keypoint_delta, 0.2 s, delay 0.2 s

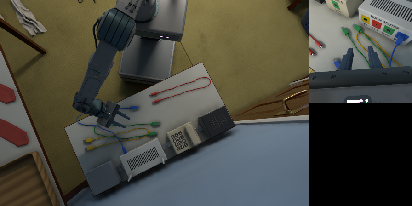R -141 986 28, 66 67 -35, -45 -1 -89, 33. Camera 1938, 0 99 12, 100 0 0

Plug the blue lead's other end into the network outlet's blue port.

R504515530503498563537499552
